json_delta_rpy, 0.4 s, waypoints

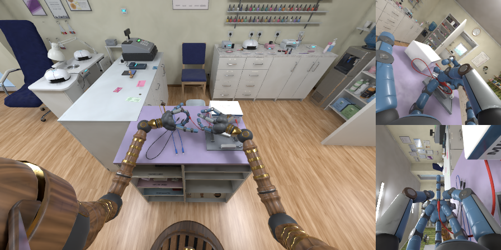R 747 39 129, 44 90 0, -64 31 -71, 35, tips 0 -27 179, 27 0 178, 0 28 178, -27 0 179. L 734 115 128, 50 -87 0, 0 0 100, 3, tips 0 11 163, 133 0 167, 0 -12 163, -133 1 167. Base. Camera 116 15 701, 68 12 -72, 17 -98 0

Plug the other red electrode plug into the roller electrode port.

{"right": {"position": {"x": -33.1, "y": 59.9, "z": -0.6}, "rotation": {"roll": 0.9, "pitch": -0.7, "yaw": -0.1}, "thumb": {"thumb_x": 0.0, "thumb_y": -0.5, "thumb_z": 0.1}, "index": {"index_x": -0.1, "index_y": 0.0, "index_z": 0.0}, "middle": {"middle_x": 0.0, "middle_y": 0.1, "middle_z": 0.0}, "ring": {"ring_x": -0.1, "ring_y": 0.0, "ring_z": 0.0}}, "left": {"position": {"x": 0.9, "y": 0.3, "z": 0.3}, "rotation": {"roll": -0.3, "pitch": 0.1, "yaw": 0.2}, "grip": 0.00, "thumb": {"thumb_x": 0.0, "thumb_y": -3.4, "thumb_z": -2.5}, "index": {"index_x": -0.7, "index_y": 0.0, "index_z": 0.3}, "middle": {"middle_x": -0.2, "middle_y": 6.0, "middle_z": -3.7}}, "base": {"forward": -0.1, "left": 0.0, "turn_left": 0.0}}
